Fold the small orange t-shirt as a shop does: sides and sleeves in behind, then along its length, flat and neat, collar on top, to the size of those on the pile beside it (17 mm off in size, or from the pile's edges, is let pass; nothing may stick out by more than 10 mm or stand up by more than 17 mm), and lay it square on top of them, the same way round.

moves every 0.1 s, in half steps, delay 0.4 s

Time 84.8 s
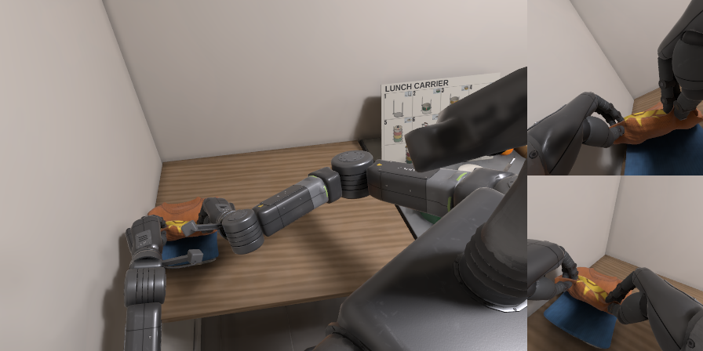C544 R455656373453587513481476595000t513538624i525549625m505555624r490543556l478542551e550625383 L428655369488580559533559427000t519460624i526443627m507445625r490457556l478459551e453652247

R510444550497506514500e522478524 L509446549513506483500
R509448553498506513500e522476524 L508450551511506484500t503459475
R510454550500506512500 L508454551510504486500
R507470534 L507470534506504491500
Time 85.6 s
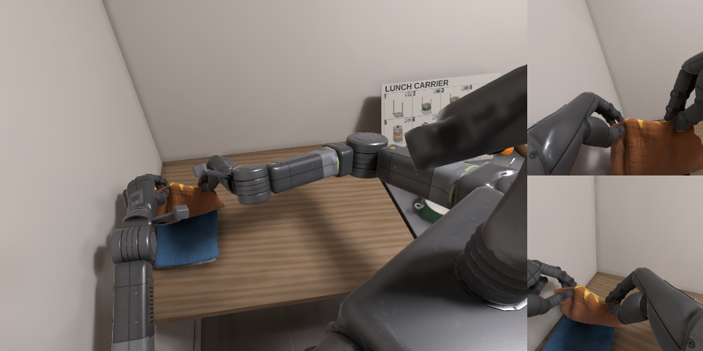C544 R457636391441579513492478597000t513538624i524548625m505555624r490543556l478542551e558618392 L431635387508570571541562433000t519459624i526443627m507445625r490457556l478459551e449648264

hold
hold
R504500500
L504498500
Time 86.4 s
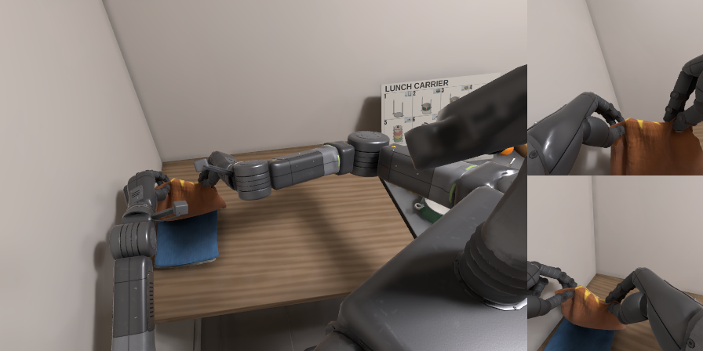C544 R457635392440579514492478597000t513538624i524548625m505555624r490543556l478542551e559618393 L431635388509570571541562434000t519459624i526443627m507445625r490457556l478459551e448648266

R503494508498500501500 L503494508
R503490517499500503500 L502490515501500497500
R506486525500502504500 L505486523502502496500
R506482532500502504500 L505482530503502493500
R506478536499502506500 L506480536505502492500
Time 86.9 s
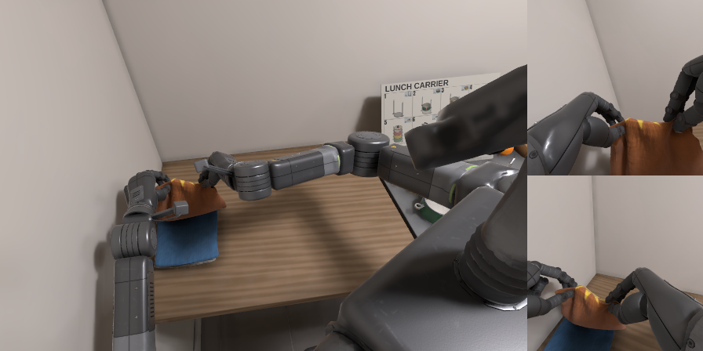C544 R457635392440579514492478597000t513538624i524548625m505555624r490543556l478542551e559618393 L431635388509570571541562434000t519459624i526443627m507445625r490457556l478459551e448648266

R506478541499502506500 L506478541505502492500
R507476545500504507500 L507476545506504491500
R507474550500504507500e516484514 L506472548506504491500
R508472551500504507500 L507472550506504491500
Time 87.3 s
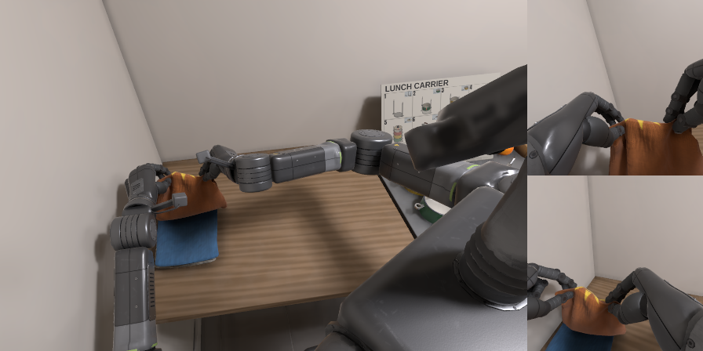C544 R458633397439578514494478597000t513538624i524548625m505555624r490543556l478542551e560617394 L432632393512568572543562434000t519459624i526443627m507445625r490457556l478459551e448647271

R508470551500504507500 L508472551506502491500
R508472551500504507500 L507474550505502490500
R508472551500504507500 L505474551505504490500
R506474548501502506500 L505474546505504492500
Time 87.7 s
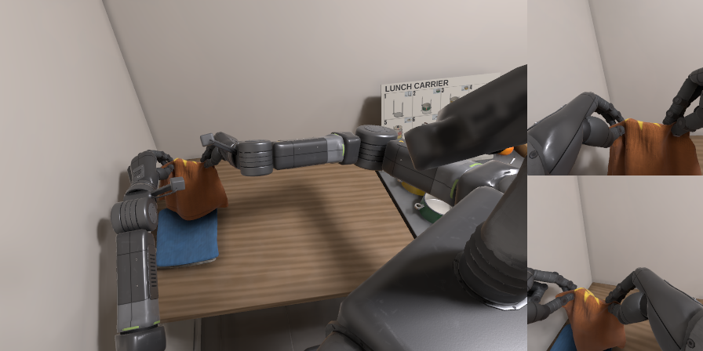C544 R458628406436575515497478598000t513538624i524548625m505555624r490543556l478542551e563616396 L432628402518565574545562435000t519459624i526443627m507445625r490457556l478459551e448645279

R507474545501502506500 L507474545505504492500
R505478539501502506500 L505478539505502492500
R505480535499504506500 L505480535505502492500
R505484527500504504500 L504484526
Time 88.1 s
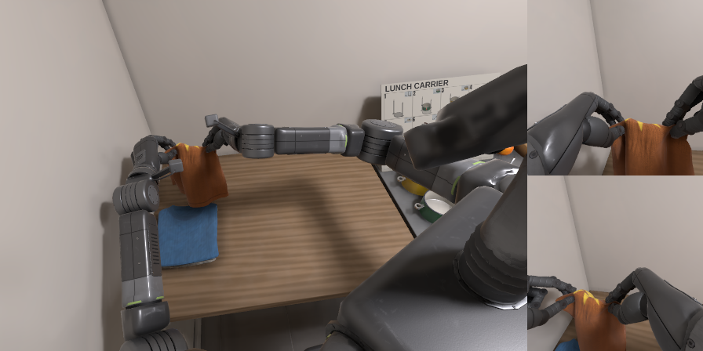C544 R459624416433573516500479598000t512539624i524548625m505555624r490543556l478542551e566613399 L433624411524561576547561436000t519459624i526443627m507445625r490457556l478459551e449642289

R504484521500502504500 L505486520502500496500
R505492511 L505492511
R503494505 L503494505502500499500
Re501492502 L502496499
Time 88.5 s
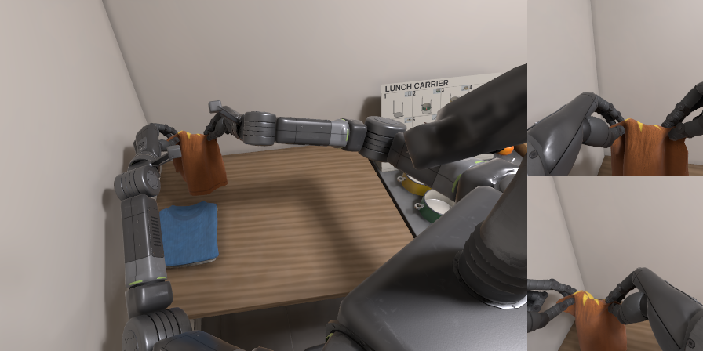C544 R459620423431570517503479598000t512539624i524548625m505555624r490543556l478542551e568612400 L434620419528558577549560437000t519459624i526443627m507445625r490457556l478459551e450638296

hold
hold
hold
hold
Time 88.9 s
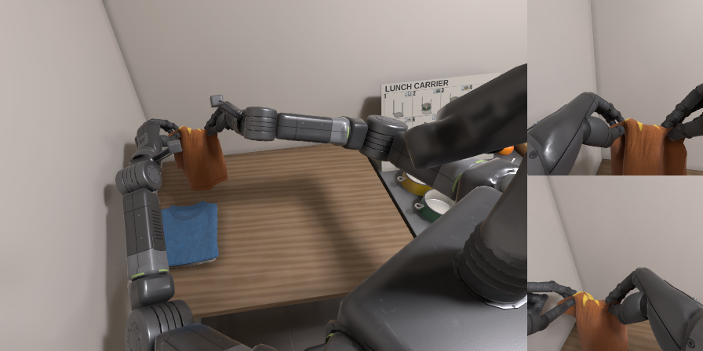C544 R459618426430569518503478598000t512539624i524548625m505555624r490543556l478542551e569612400 L434619422529557577549560437000t519459624i526443627m507445625r490457556l478459551e451636299

hold
R501496497 L501498497
hold
hold
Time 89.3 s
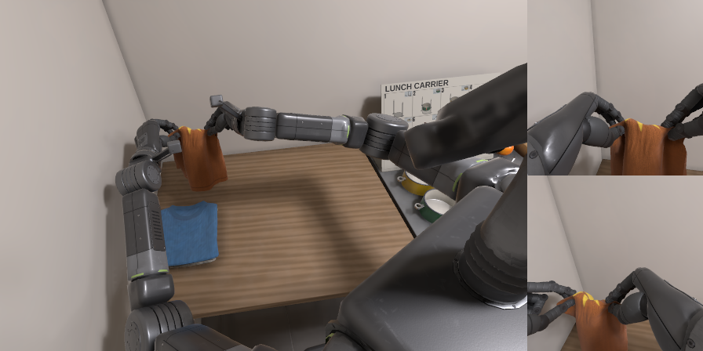C544 R459618426430569518503478598000t512539624i524548625m505555624r490543556l478542551e569611400 L434619421529556577549561437000t519459624i526443627m507445625r490457556l478459551e451636299

hold
hold
hold
hold
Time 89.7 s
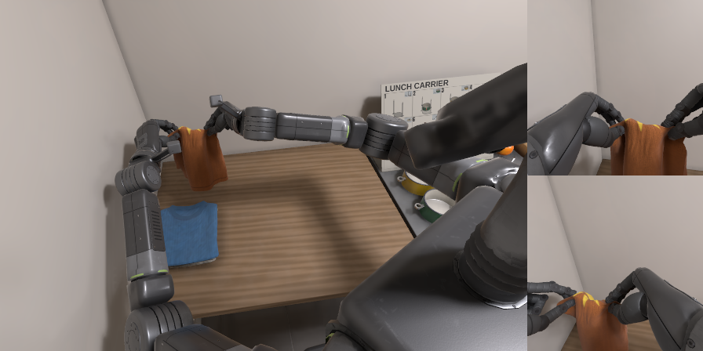C544 R459618426430569518503478598000t512539624i524548625m505555624r490543556l478542551e568611400 L434619421529556577549561437000t519459624i526443627m507445625r490457556l478459551e451636299

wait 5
R498500501499500498500 L500498500501498502500
R496502505 L498498504500494504500
R491502508500500496500 L493502507500488507500
R490504514501500494500 L490502511499486510500
R485506514501500494500 L487506513500484512500
R482510513501500494500 L484506512498484513500
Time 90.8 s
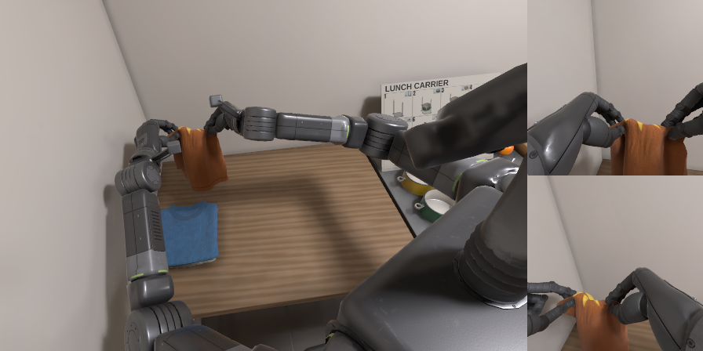C544 R459618426430570518503478598000t512539624i524548625m505555624r490543556l478542551e568610400 L434619421528556577549561438000t519459624i526443627m507445625r490457556l478459551e451636299

R480512513500500496500 L481510512500486514500
R480512513500500496500 L479510511500490514500
R479514511500500496500 L477514512500492514500
R477514509 L476514510500492514500
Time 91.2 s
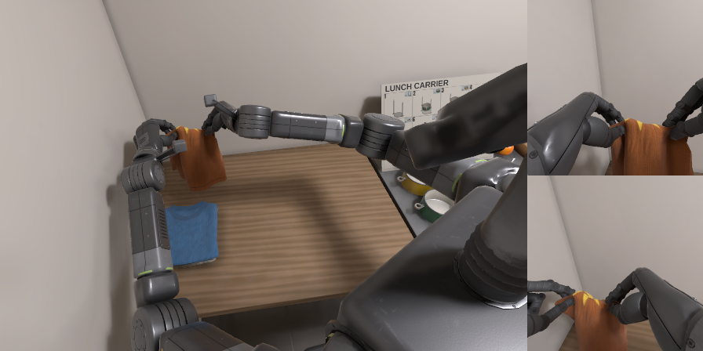C544 R457620428433572518503478598000t512539624i524548625m505555624r490543556l478542551e566610399 L431620423519558579550563441000t519459624i526443627m507445625r490457556l478459551e453637301

R478514506501500497500 L476514508500494512500
R481514507501500497500 L478514506499494510500
R484510505 L482510504499496510500
R488508503 L485508502
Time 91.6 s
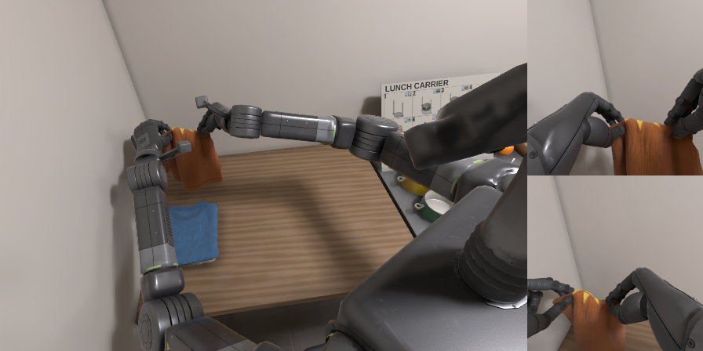C544 R452623431435574518502478598000t512539624i524548625m505555624r490543556l478542551e561609397 L427622426508560580549568445000t519459624i526442627m507445625r490457556l478459551e455637303

L493502500500500504500
L499500498
hold
hold
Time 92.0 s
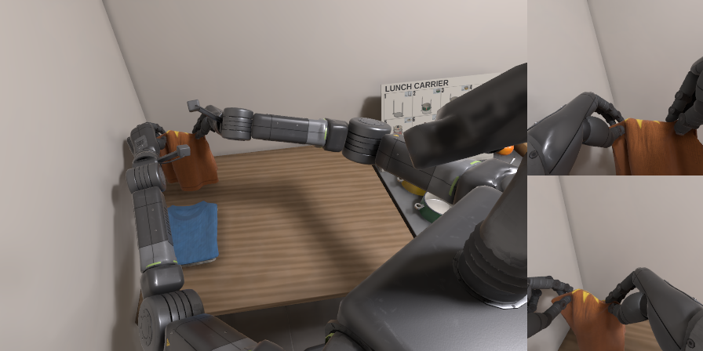C544 R448626432437575518501478598000t512539624i524548625m505555624r490543556l478542551e557609394 L422626428500561579546571446000t519459624i526442627m507445625r490457556l478459551e455636304

hold
hold
hold
hold
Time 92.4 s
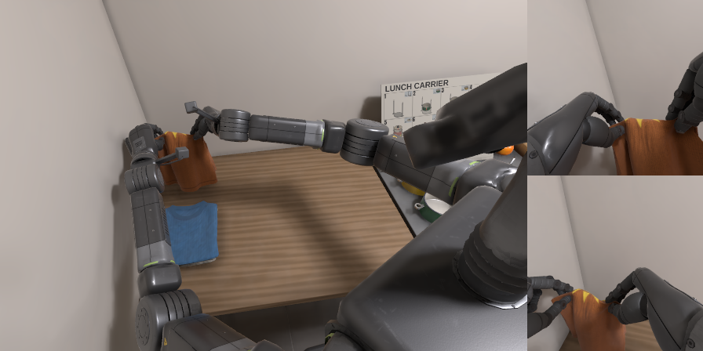C544 R447627432436575518501478598000t512539624i524548625m505555624r490543556l478542551e556609394 L420626428499561579544571446000t519459624i526442627m507445625r490457556l478459551e454635304

hold
hold
hold
hold
